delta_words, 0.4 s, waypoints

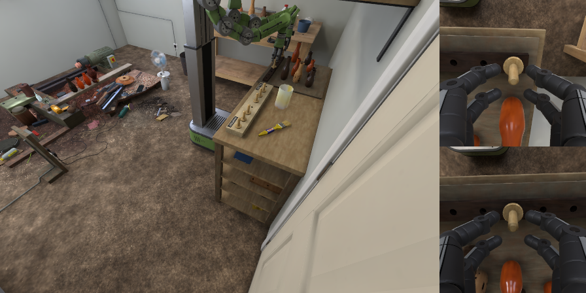R 448 610 1460, 0 100 0, 47 0 88, 32, tips 18 -24 147, 18 24 146, -18 24 146, -18 -23 146. L 560 608 1672, 0 100 0, 47 0 88, 31, tips 19 23 146, 18 -23 147, -18 -23 146, -18 23 146. Base. Camera 1514, 1 75 66, 100 -1 0

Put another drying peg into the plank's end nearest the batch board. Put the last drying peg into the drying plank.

R left 1 down 47 tipaway 0 close 4t500503500i500497500m500497500r500503500 L right 1 down 48 tipaway 0 close 4t500497500i500504500m500502501r500497500 B500500500
